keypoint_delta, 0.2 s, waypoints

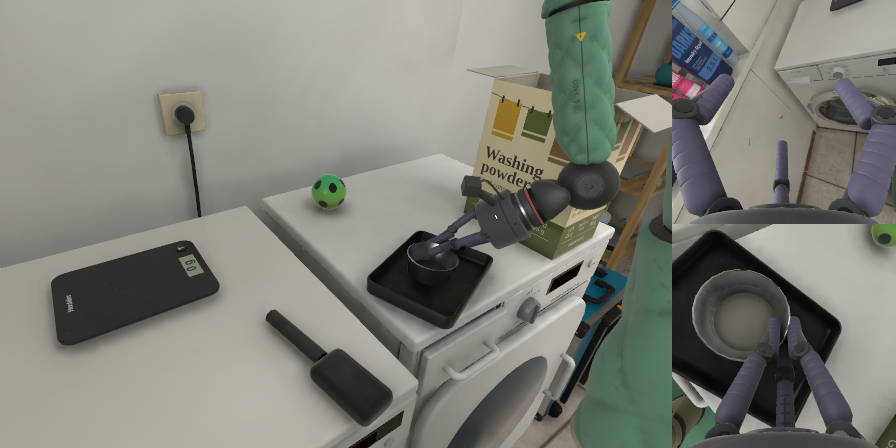R 189 385 571, -74 64 21, -30 -60 74, 9. L 107 168 -98, -86 29 43, 46 5 89, 102. Camera 429, 2 51 86, 100 -4 0

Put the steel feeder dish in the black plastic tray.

R500514500497494506502505492 L500500500500500500500500500
